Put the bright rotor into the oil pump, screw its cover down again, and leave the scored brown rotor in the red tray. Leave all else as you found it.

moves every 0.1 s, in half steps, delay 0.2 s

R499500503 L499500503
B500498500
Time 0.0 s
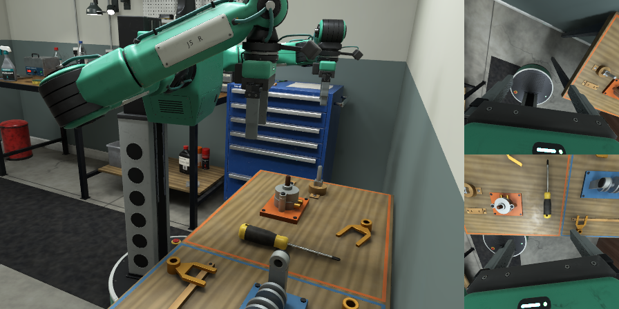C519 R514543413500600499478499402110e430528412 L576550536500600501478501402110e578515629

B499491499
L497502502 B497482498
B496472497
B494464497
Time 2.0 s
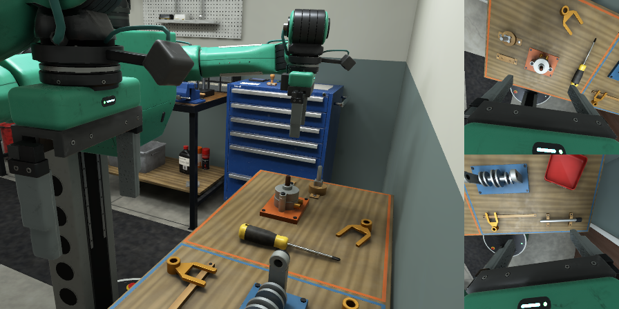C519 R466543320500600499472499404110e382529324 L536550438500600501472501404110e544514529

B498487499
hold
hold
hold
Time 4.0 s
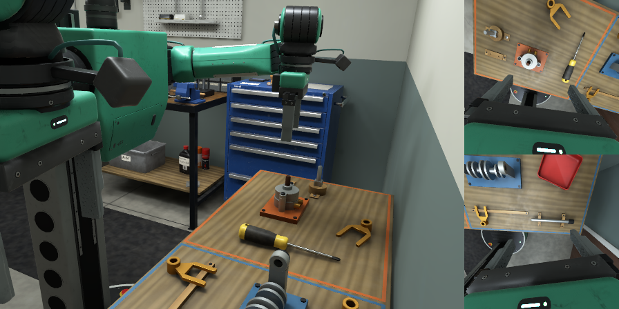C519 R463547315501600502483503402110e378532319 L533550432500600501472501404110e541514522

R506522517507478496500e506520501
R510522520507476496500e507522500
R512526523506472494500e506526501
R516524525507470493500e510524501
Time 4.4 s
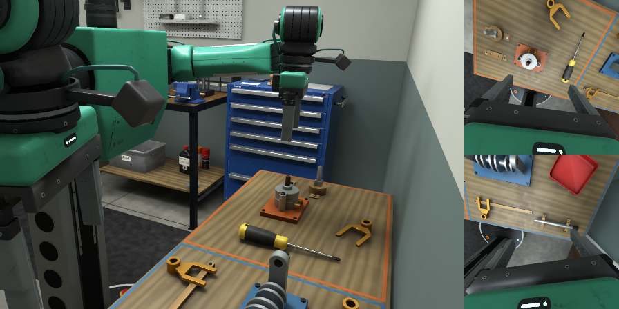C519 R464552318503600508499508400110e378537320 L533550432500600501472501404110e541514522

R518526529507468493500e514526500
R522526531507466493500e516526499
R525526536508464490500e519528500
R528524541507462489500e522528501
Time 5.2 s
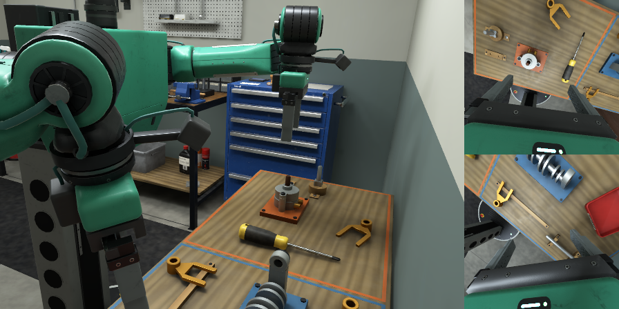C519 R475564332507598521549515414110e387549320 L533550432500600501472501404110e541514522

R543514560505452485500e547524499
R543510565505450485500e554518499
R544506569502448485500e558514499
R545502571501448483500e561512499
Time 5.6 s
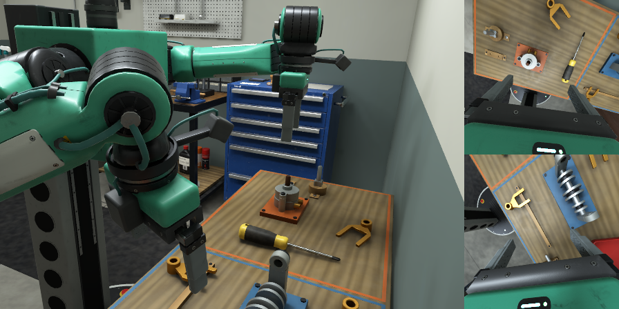C519 R484568344508596527577511437110e396553320 L533550432500600501472501404110e541514522

R543500572499446484500e563508498
R539496572499446484500e564500500
R536494572498446485500e564494500
R533492571498446485500e565490502
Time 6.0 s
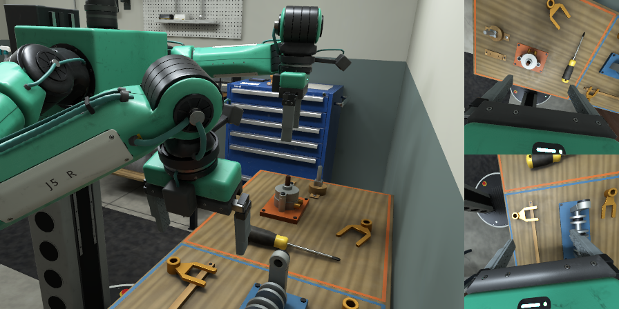C519 R494568358507595530596501472110e409554319 L533550432500600501472501404110e541514522

R529490569496448486500e565484502
R527490568494448487500e562478501
R523490566493448485500e558474501
R520490561493450488500e556472502
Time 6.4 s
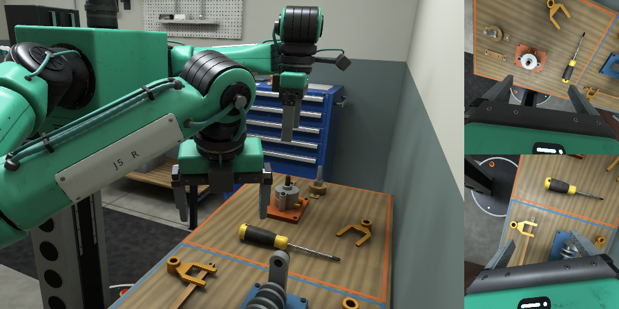C519 R501567372505596529599492511110e422551319 L533550432500600501472501404110e541514522

R515488557491452489500e553464502
R513488554489454490500e555460505
R508490547489456490500e549460507
R507492541490458492500e541460505
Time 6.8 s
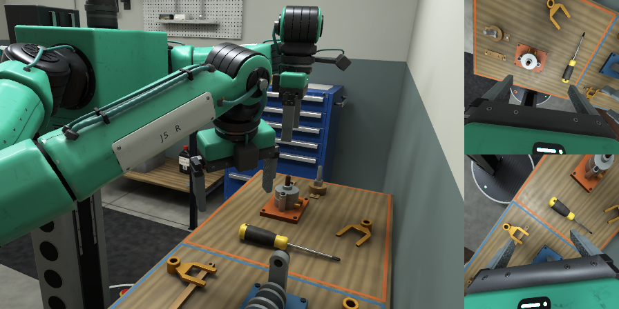C519 R505565384503597524588486545110e433543320 L533550432500600501472501404110e541514522

R505492537489460493500e538458504
R504492533490462495500e538456507
R501494528488464496500e533458507
R499494522488468496500e529460508
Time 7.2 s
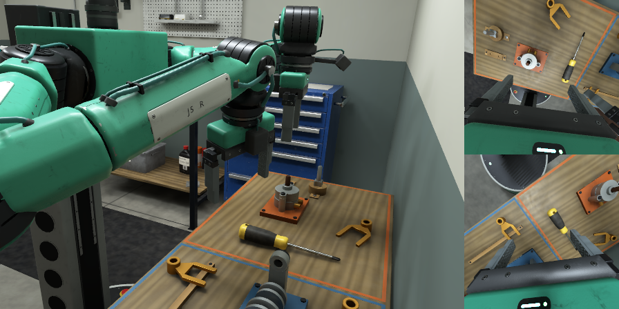C519 R506564392501599517570487570110e442534321 L533550432500600501472501404110e541514522

R499494517489472498500e523458507
R498496515489474498500e520460506
R499496513490476499500e520466506
R496498509490478499500e517472508
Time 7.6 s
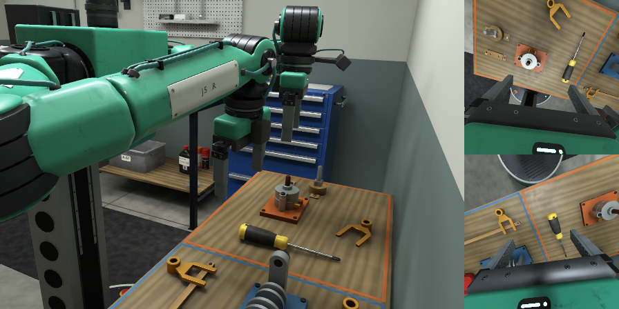C519 R507563395500600509553492585110e447525323 L533550432500600501472501404110e542514522

R498496508493482500500e514470508
R497496507493484500500
R498496504494488499500e509478506
R498498504494490499500
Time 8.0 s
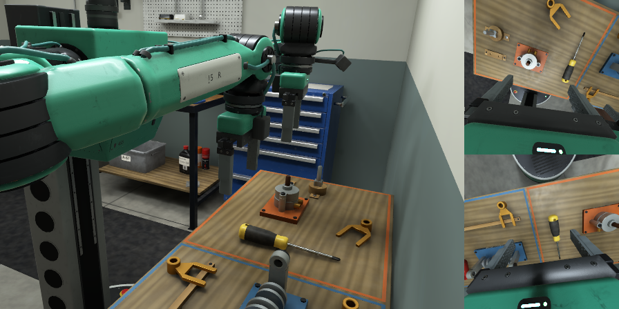C519 R506563397500600503540498591110e449519324 L533550432500600501472501404110e541514522

R498496504497494499500
R498498504498496501500e503492501
R498498501
hold
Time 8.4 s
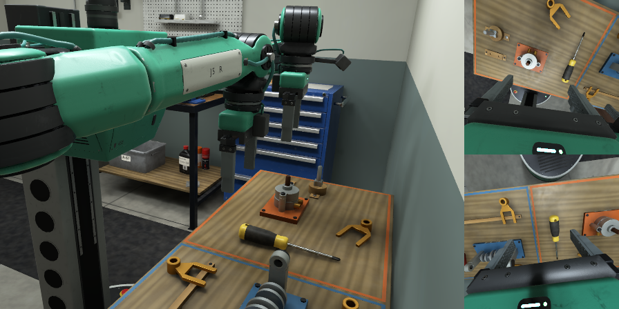C519 R506563397500600500535500594110e450517325 L533550432500600501472501404110e541514522

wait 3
R498498504
R496496505
hold
hold
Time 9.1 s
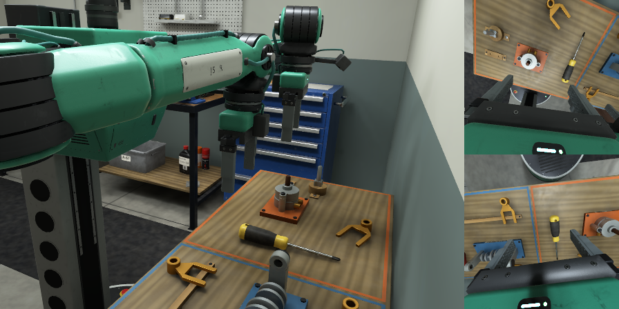C519 R506563397499600500535500594110e450516325 L533550432500600501472501404110e541514522

hold
R507502519499500498460 L502490511494500502460
R516506537499500498460 L507480519486500504460
R533514555500500500460 L516466533474500507460
R545524559500500500474 L524456542463500512480
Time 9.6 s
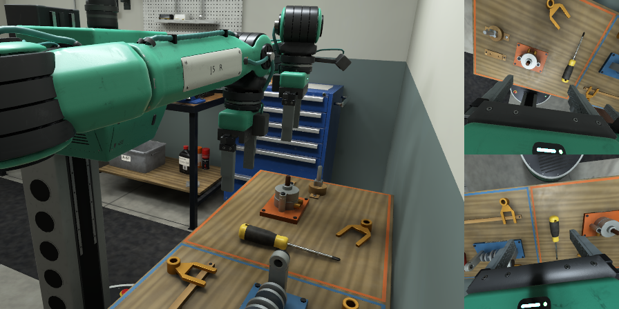C519 R507563399500600500535500594087e454516327 L534549433500600498472498404089e542515526

R553540540 L526446548456500513500
R560550512 L528440551452500514500
R558554487e519522512 L527438549452500514500
R555554479 L527438549453500516500
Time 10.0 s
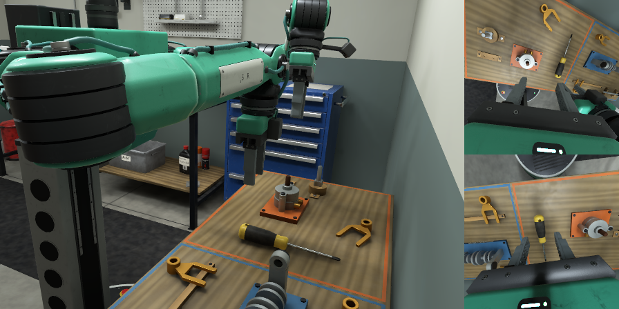C519 R517570408500600500535500594050e465520333 L539539442492596472473470408058e542521546

R544542479 L527438549455500514500
R529528489 L526444545460500511500
R513512494 L518458536469500508500
L509472522480500506500
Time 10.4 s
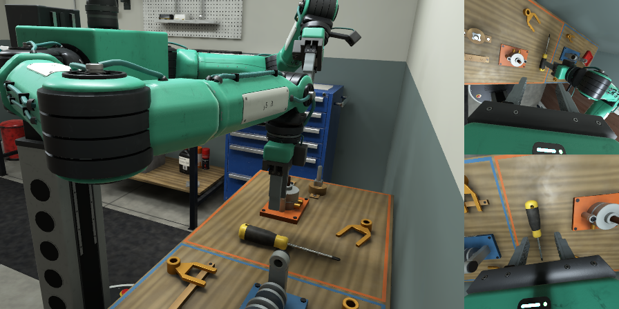C519 R528580404500600500535500594050e467524335 L545527452483579442478439424058e538529564

L504484510490500504500
hold
hold
hold
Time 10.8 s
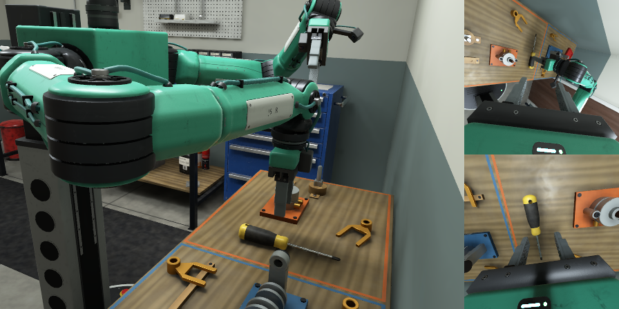C519 R529581404500600500535500594050e467524335 L547522456480571432480429432058e536532568

hold
hold
L496498500
R497498499 L494498502
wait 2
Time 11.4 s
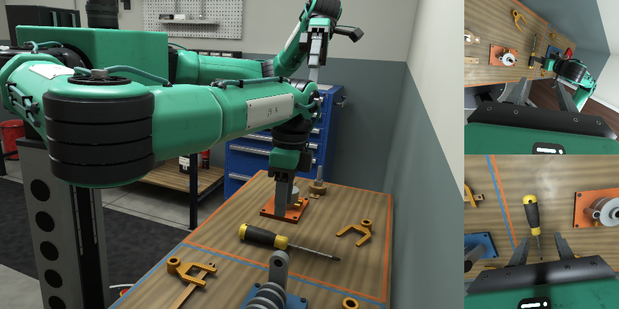C519 R529581403500600500535500594050e467524335 L547522456480571432480430432058e536532568

L497498499
hold
R498504497500500500490
R497516492500502500500
R499536487500504500500
R498556482502506499500
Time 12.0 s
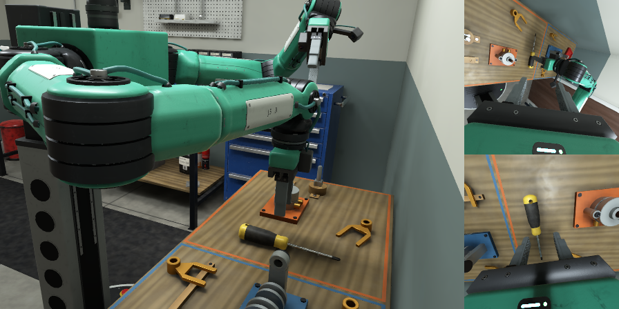C519 R529582403500600500535500594040e467525334 L547522456480571432480429432058e536532568

R498564482502506499500
R499562487
R498548494
R497530499
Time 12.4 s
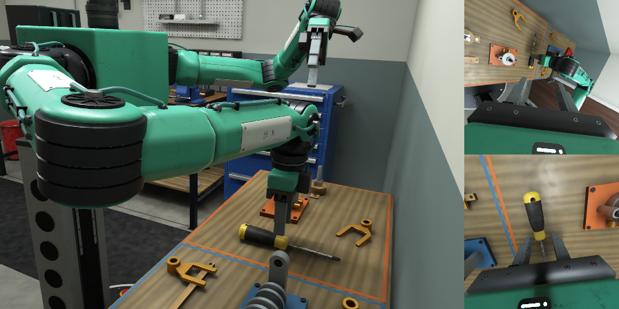C519 R529594399500600500539500592040e465531333 L547522455480571432480430432058e536532568

R498514501
hold
hold
R498498501500500500460
